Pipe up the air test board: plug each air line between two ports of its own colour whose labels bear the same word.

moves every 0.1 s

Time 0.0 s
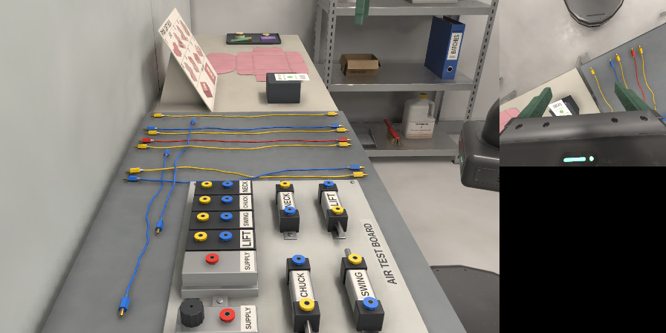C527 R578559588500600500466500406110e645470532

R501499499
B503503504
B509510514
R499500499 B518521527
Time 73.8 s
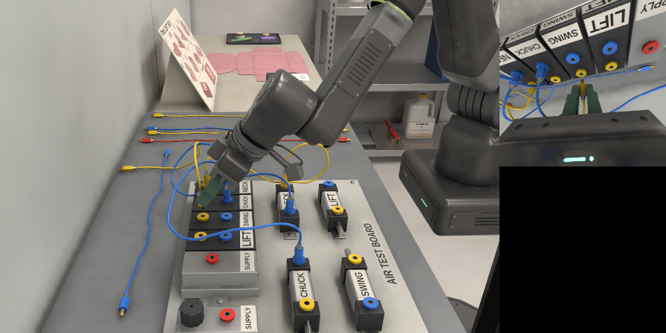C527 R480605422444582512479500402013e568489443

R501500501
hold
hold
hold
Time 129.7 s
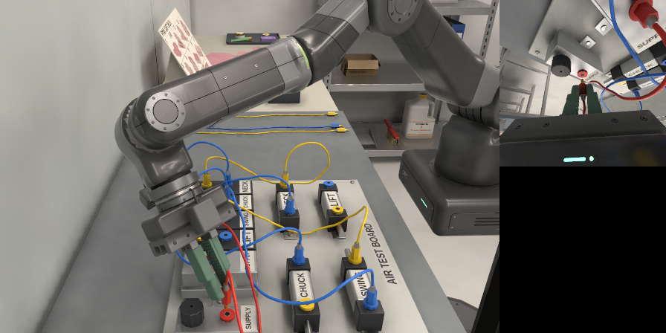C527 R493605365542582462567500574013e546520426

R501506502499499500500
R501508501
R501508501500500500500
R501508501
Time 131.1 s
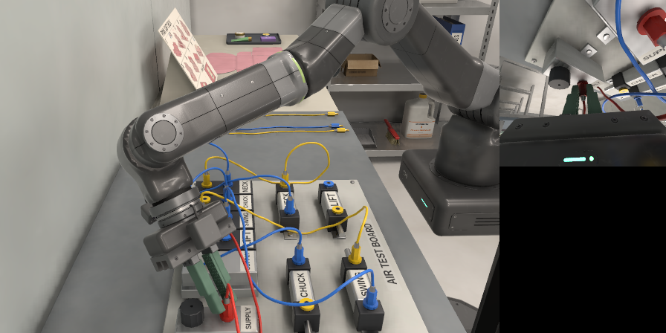C527 R493611365543582462567500574013e544524425

hold
hold
R501498501500500500515
hold
hold
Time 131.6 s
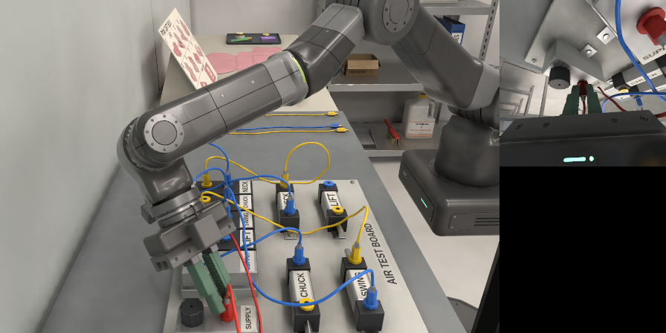C527 R493611365543582462567500574013e545523425

hold
hold
hold
R497493504499502500500
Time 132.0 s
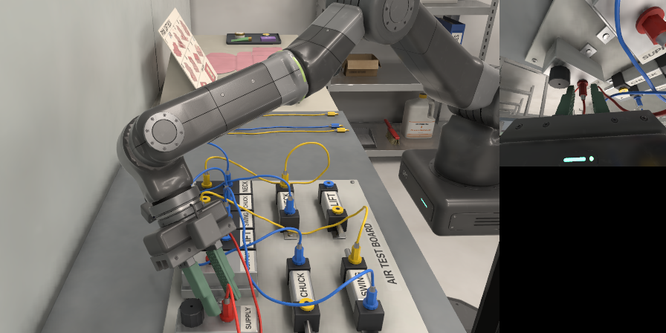C527 R493611365543582462567500574028e545523425

R491482510499505498500
R485472518499512493500
R481467525499520486500
R479466532499526481500
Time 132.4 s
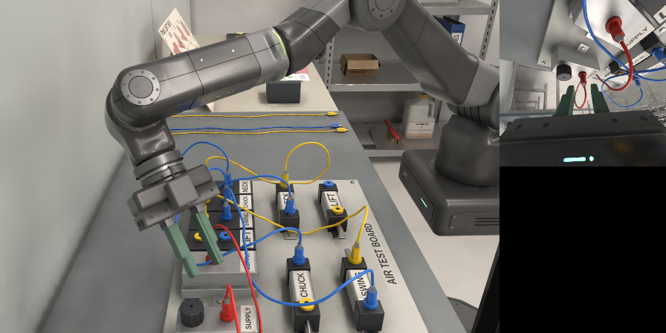C527 R486599373544575451581490557028e542520432

R478470535499527478500
R479474538498527477500
R480478541498527476500
R481480545497526476500
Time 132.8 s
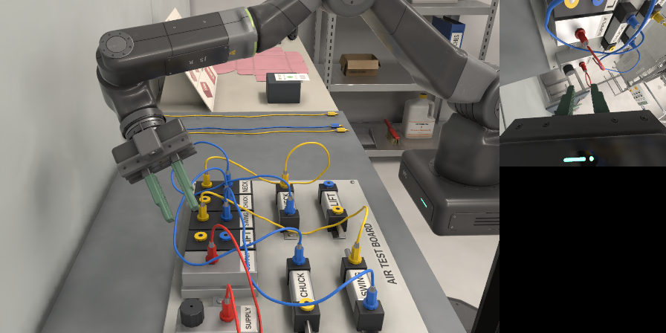C527 R476588390543558431589460522028e536518447

R481483548497525475500
R482487551497525475500
R484489554497525475500
R486491556496525474500
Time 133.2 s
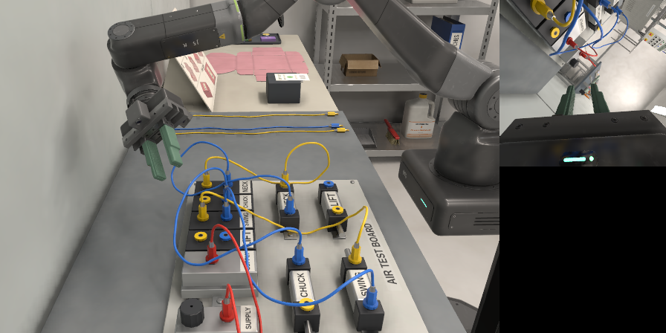C527 R468583412532540414570429493028e533516465

R487493557495524474500
R487495557495524474500
R488497558495524474500
R488499558495524475500
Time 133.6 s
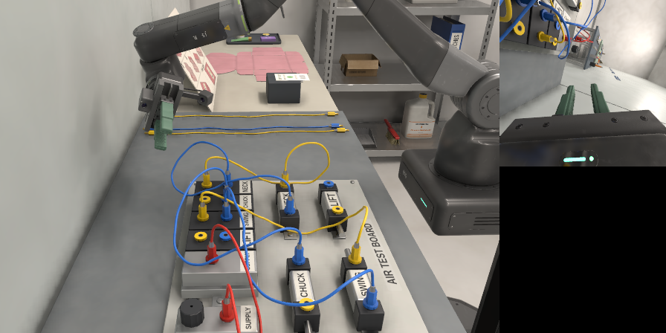C527 R462581437511524404532407480028e533514482

R488501557495524475500
R488503556494524474500
R488505556493524475500
R488506556493524475500
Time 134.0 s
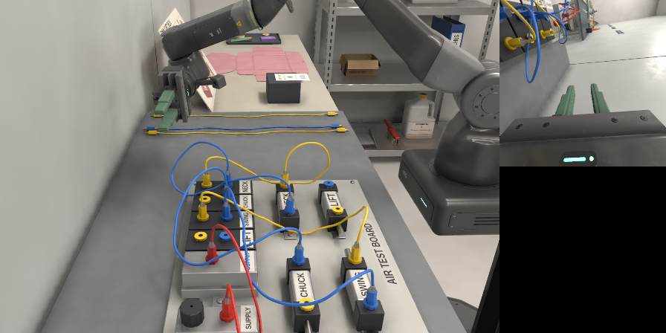C527 R456583462483516403489402485028e536513498

R488508555493524475500
R487510554493525475500
R487511553493525476500
R487512552492525476500
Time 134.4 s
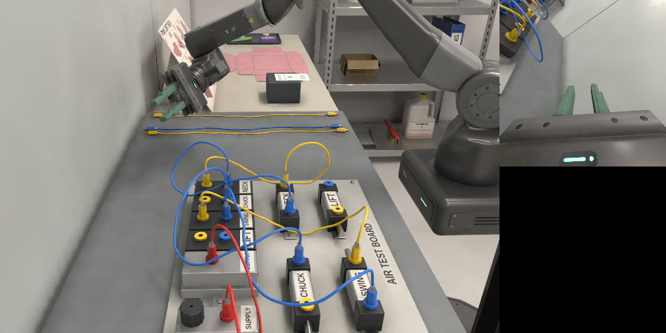C527 R450588486455518413452413507028e540512509

R487514551491525476500
R487515550491525477500
R487516549491526477500
R488517547491527478500
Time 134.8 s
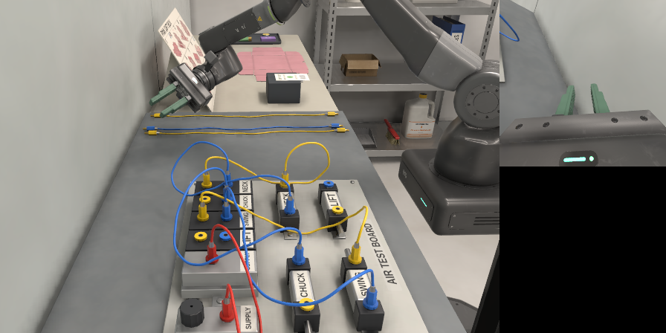C527 R444595508432527431434437541028e543512517

R488517545490527478500
R488517543489527479500
R488518542489528480500
R488519540489529482500
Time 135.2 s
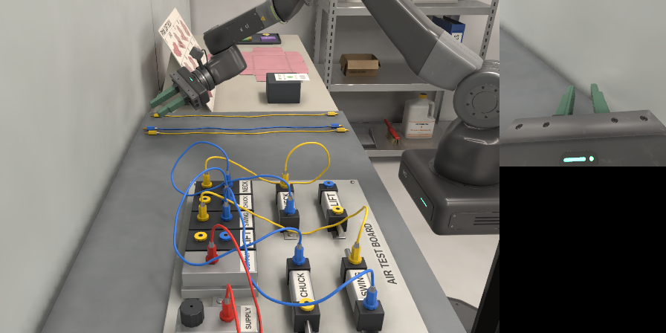C527 R439603527420540456443467575028e544512519

R489520538489529483500
R489520534489529485500
R489520529490528488500
R491519522491525490500
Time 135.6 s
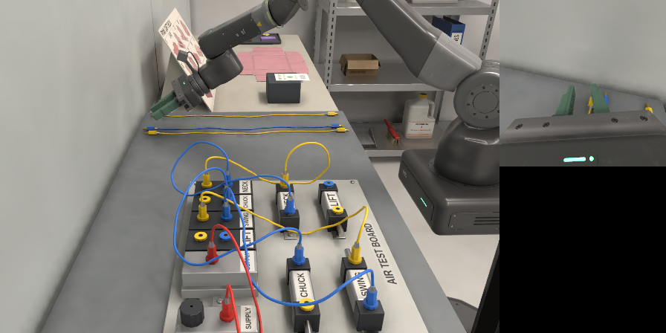C527 R434612542417553483475491596028e542514518

R493518516492522493500
R494515509494517496500
R495513504496512497500
R497508501498507498500
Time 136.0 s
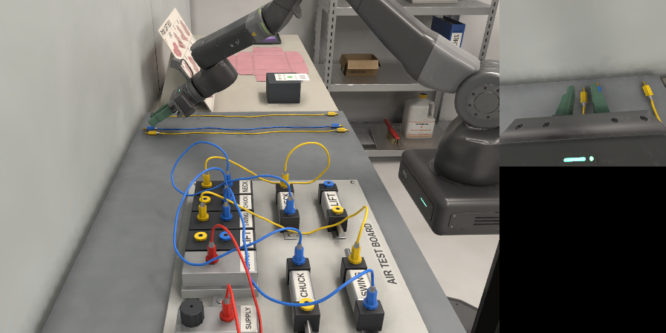C527 R431619546418557497497501600028e538518516

R499503499
hold
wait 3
R501499498
R501499497
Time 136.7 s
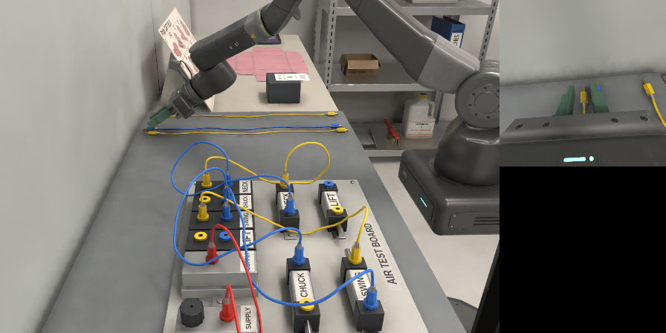C527 R431620546418557498498501600028e538518515

hold
hold
hold
R502507500
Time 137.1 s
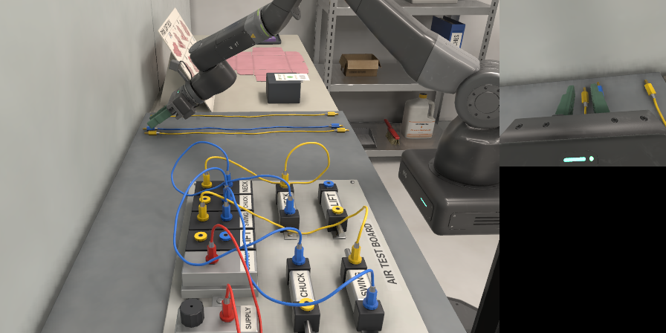C527 R431620545418557498498500600028e538518515

R502514500
R502516500
R501512499
R501507499
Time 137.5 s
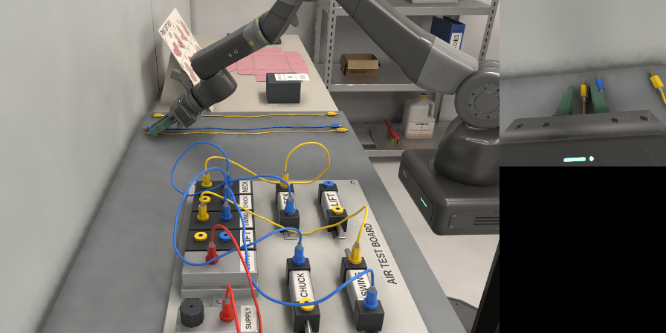C527 R431626546418557498498500600028e536522517

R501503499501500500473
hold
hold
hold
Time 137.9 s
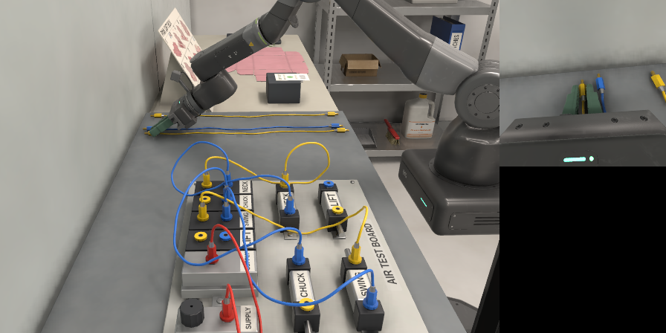C527 R431627546418558498498500600013e536522517

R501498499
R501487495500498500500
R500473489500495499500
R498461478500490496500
